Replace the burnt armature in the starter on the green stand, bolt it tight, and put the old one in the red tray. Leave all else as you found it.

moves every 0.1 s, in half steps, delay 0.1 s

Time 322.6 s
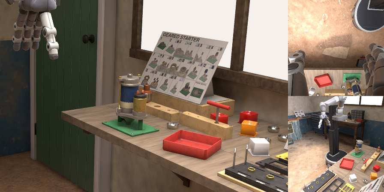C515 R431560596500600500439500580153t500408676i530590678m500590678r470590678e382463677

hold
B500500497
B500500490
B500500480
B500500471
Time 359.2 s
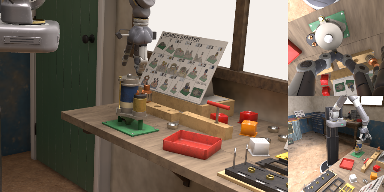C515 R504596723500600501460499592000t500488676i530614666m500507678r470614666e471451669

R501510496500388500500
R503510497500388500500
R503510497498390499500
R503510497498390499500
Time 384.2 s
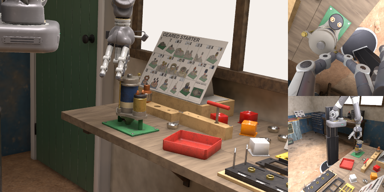C515 R486596707500600501460501408000t500489675i530610668m500509678r470615665e440442686

R499516502
R500514500500472500500
R501510498500420500500t500503499i500501499m500493498r500502498
R503510500498394499500t500504499i500502498m500493498
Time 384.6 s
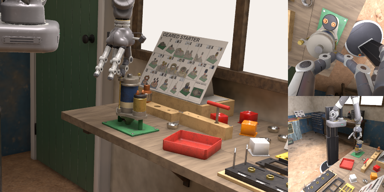C515 R486597707500600501464501407000t500489674i530610668m500508677r470615665e441443687

R502508501498388499500i500503498m500493498r500503498
R500508503500388500500m500493498
R502510501500388500500t500505499i500502499m500492498
R502510501500388500500t500504499m500493498
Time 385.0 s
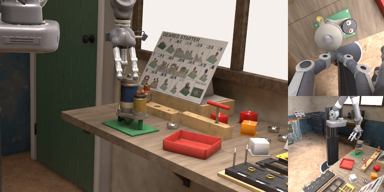C515 R487597707500600500546500411000t500489675i530614666m500508677r470617663e446441681

R499508502500390500500t500505499m500492498
R499510502500388500500
R499510502500388500500
R500510500500390500500e537506471
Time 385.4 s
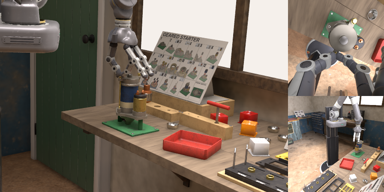C515 R487597707500600501594500465000t500489675i530614666m500508677r470618663e450441676

R500510500500390500500e537508471
R500510500500388500500e535508474
R498510499500388500500e533510476
R498510499500390500500e533510476
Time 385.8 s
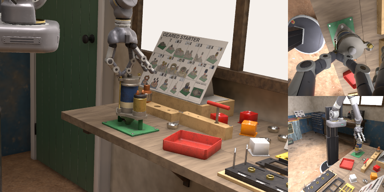C515 R487597707500600501589499546000t500489675i530614666m500508678r470618663e456441669

R498510499498390499500e532512477
R498510499498390499500e532512477
R498510499500388500500e531514476
R500510497499388502500e531514476
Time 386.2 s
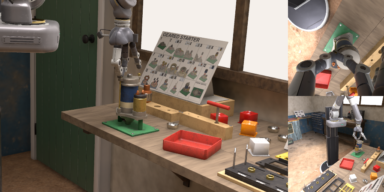C515 R487597708501600501525499597000t500489675i530614666m500508678r470618663e462442663

R500510497498390499500e533516476
R500510497500390500500e533516476
R500510497500390500500e531516476
R501510498500390500500
